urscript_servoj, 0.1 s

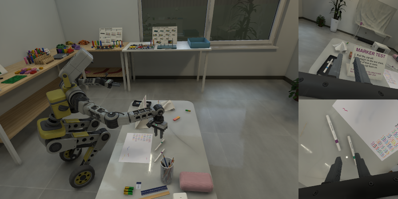R joints 76 76 -71 60 85 -92 146, 409 -608 124, 0 0 -100, -29 96 0, 33. L joints 49 58 -56 129 27 -28 51, 481 80 251, 72 -68 -16, -67 -74 10, 28. Torso joints 37. Base. Camera -166 -1320 919, 51 71 -49, 80 -60 -4
servoj([1.3180, 1.3256, -1.2462, 1.0457, 1.4774, -1.6117, 2.5547]) # right
rq_move(179) # right
servoj([0.8526, 1.0110, -0.9783, 2.2549, 0.4644, -0.4901, 0.8952]) # left
rq_move(189) # left
set_torso([0.037])
set_base([0.000, 0.000, 0.0000])

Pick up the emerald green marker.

servoj([1.3167, 1.3285, -1.2457, 1.0465, 1.4789, -1.6098, 2.5527]) # right
servoj([0.8507, 1.0066, -0.9769, 2.2567, 0.4603, -0.4956, 0.8967]) # left
set_base([0.000, 0.000, 0.0342])
